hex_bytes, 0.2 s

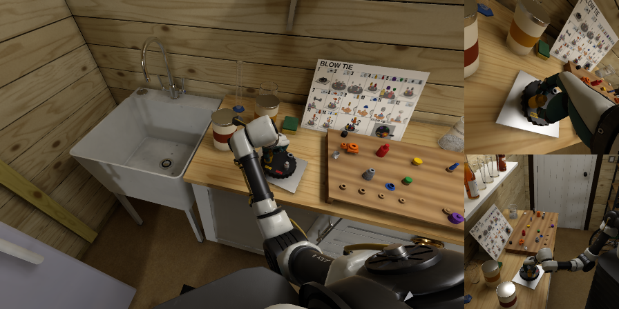R 136 564 504, 0 100 0, 63 0 78, 25, tips 6 27 123, 26 66 125, 7 69 126, -11 43 56, -22 42 51. Base. Head -21 48. Camera 1548, 0 75 67, 100 0 0

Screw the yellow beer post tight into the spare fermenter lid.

80080080080480A5B8A5F85180080D7F28378047FF7EA7FA8047ED84E8017E0855800800800800800
